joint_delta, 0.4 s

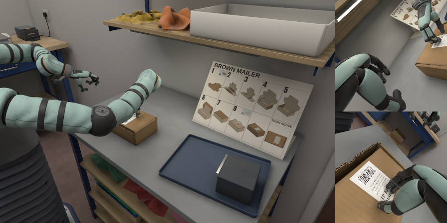R joints 66 42 -44 66 130 -101 -38, 559 -165 882, -2 -4 -100, -16 99 -3, 27, tips 13 20 105, 17 59 105, 4 59 105. L joints 72 47 -67 132 53 -105 116, 468 41 962, 33 -9 -94, -91 24 -35, 22, tips 13 -15 91, 13 -63 91, 5 -37 62. Torso joints 227. Base. Camera 138 -919 1415, 54 66 -52, 77 -63 -1

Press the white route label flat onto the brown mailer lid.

R510564516546537490557505t500499500i500501500m500502500 L500499500500501498501501t500501500i500500500m500500499
